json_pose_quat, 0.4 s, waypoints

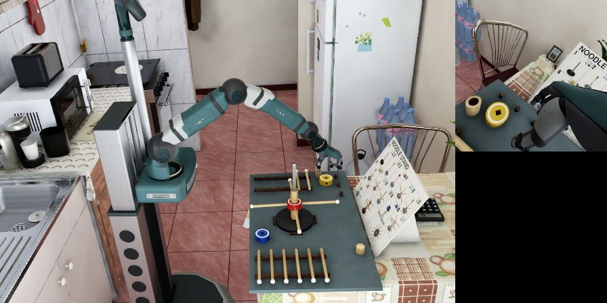R 699 221 119, -10 11 -99, 99 12 -9, 48, tips 16 4 125, 15 90 125, 6 44 74. Base. Camera 531 -1474 1192, -13 86 -50, 99 11 -8
{"arm": {"position": [0.699, 0.221, 0.119], "rotation": [0.076, -0.665, -0.743, -0.007], "gripper": 0.048, "thumb": [0.016, 0.004, 0.125], "index": [0.015, 0.090, 0.125], "middle": [0.006, 0.044, 0.074]}, "base": [0.000, 0.000, 0.000]}

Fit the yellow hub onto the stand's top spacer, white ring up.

{"arm": {"position": [0.698, 0.263, 0.053], "rotation": [0.010, -0.582, -0.813, -0.008], "gripper": 0.047, "thumb": [0.015, 0.004, 0.124]}, "base": [0.000, 0.000, -0.001]}
